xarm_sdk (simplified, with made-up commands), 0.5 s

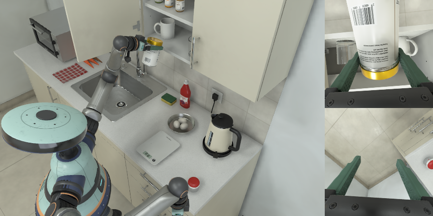R 485 -232 1197, 0 0 -100, 0 100 0, 80. L 382 537 1503, 63 65 -42, -72 70 1, 77. Camera 445 -757 2262, -2 74 -68, 100 2 -1
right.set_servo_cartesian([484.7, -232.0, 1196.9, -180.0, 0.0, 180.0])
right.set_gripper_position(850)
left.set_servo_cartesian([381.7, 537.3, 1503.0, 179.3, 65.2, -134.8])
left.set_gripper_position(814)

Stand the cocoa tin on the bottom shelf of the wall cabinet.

right.set_servo_cartesian([484.5, -232.1, 1197.0, -180.0, 0.0, 180.0])
left.set_servo_cartesian([384.3, 532.1, 1529.4, 179.5, 65.7, -134.7])
left.set_gripper_position(710)
